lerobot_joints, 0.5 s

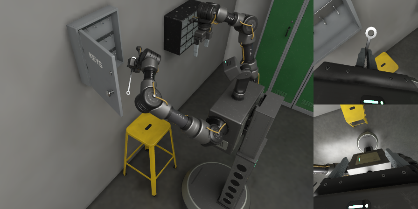R joints 166 4 -124 70 43 111 -84, 315 -27 1403, 0 0 -100, 0 -100 0, 110. L joints 130 29 -94 88 -68 3 -78, 662 153 1243, 70 -29 -65, -64 -65 -40, 8. Torso joints 645. Camera -174 1053 2110, 42 -58 -70, -81 -59 0
{"right_j1.pos": 165.7, "right_j2.pos": 4.2, "right_j3.pos": -123.9, "right_j4.pos": 69.6, "right_j5.pos": 42.7, "right_j6.pos": 111.0, "right_j7.pos": -84.3, "right_grip.pos": 100, "left_j1.pos": 129.5, "left_j2.pos": 29.1, "left_j3.pos": -93.8, "left_j4.pos": 88.2, "left_j5.pos": -68.0, "left_j6.pos": 2.6, "left_j7.pos": -78.3, "left_grip.pos": 7, "t1.pos": 644.5}

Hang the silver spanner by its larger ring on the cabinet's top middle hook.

{"right_j1.pos": 165.7, "right_j2.pos": 4.2, "right_j3.pos": -124.0, "right_j4.pos": 69.6, "right_j5.pos": 42.7, "right_j6.pos": 111.0, "right_j7.pos": -84.3, "right_grip.pos": 100, "left_j1.pos": 134.3, "left_j2.pos": 29.5, "left_j3.pos": -90.6, "left_j4.pos": 75.6, "left_j5.pos": -66.3, "left_j6.pos": -8.5, "left_j7.pos": -66.0, "left_grip.pos": 1, "t1.pos": 644.6}
